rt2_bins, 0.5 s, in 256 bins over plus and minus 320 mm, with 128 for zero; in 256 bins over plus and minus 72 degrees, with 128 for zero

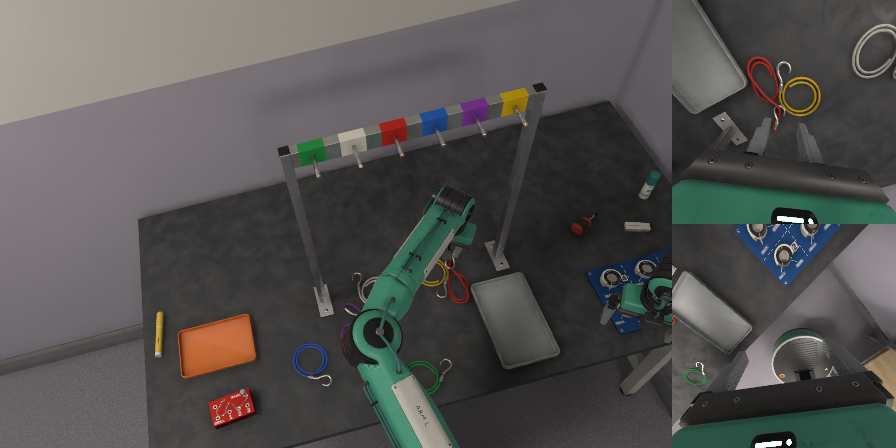R 573 74 225, 0 0 -100, 0 -100 0, 110. L 702 492 105, 5 2 -100, 3 100 2, 38. Camera -51 358 1365, 48 28 -83, 37 -92 -10

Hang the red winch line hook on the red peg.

0 128 128 128 128 128 128 0 146 126 105 129 126 127 174
